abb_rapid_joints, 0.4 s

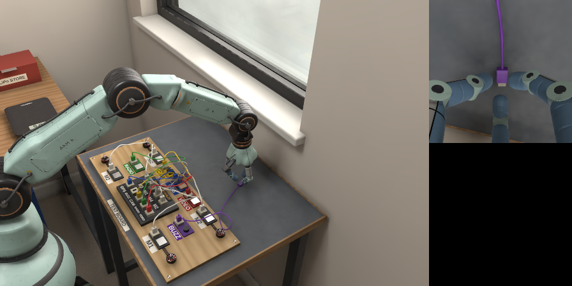R joints 31 47 66 9 55 -97, 539 -326 36, 8 1 -100, 47 88 4, 21, tips 0 -18 146, 16 9 147, -16 9 147. Torso joints 228. Base. Camera -310 -828 934, 64 46 -61, 59 -81 0
MoveAbsJ [31.2,46.7,66.1,9.2,55.5,-97.5], vmax, fine, tool0;
g_MoveTo 20.7;
Set_thumb [0.0,-18.4,146.5];
Set_index [16.1,8.9,146.7];
Set_middle [-15.8,9.0,146.7];
Set_torso [227.5];
Set_base [0.0,0.0,0.0];

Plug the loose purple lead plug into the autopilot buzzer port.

MoveAbsJ [32.0,45.8,72.0,13.1,48.0,-101.4], vmax, fine, tool0;
g_MoveTo 20.6;
Set_thumb [0.0,-18.7,146.5];
Set_index [16.1,9.1,146.6];
Set_middle [-16.0,9.3,146.8];
